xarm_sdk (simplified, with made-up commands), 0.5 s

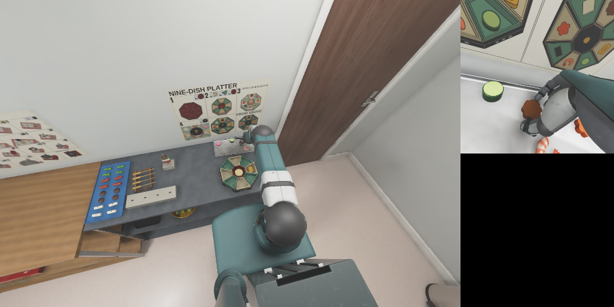R 748 -90 20, 13 23 -97, 88 -48 0, 30, tips 15 15 124, 15 77 126, 6 43 74. Base. Camera 10 159 985, 55 -11 -83, -20 -98 0
arm.set_servo_cartesian([747.9, -89.7, 19.5, 179.8, -15.2, 61.3])
arm.set_gripper_position(265)
arm.move_thumb(15.4, 15.5, 124.2)
arm.move_index(15.5, 77.3, 125.6)
arm.move_middle(6.4, 43.4, 74.1)
base.move(0.0, 0.0, 0.0)

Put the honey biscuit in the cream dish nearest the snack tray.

arm.set_servo_cartesian([748.0, -89.7, 20.1, 179.7, -15.1, 61.3])
arm.set_gripper_position(63)
arm.move_thumb(15.5, 23.1, 124.3)
arm.move_index(15.5, 67.3, 125.6)
arm.move_middle(6.5, 43.4, 72.7)
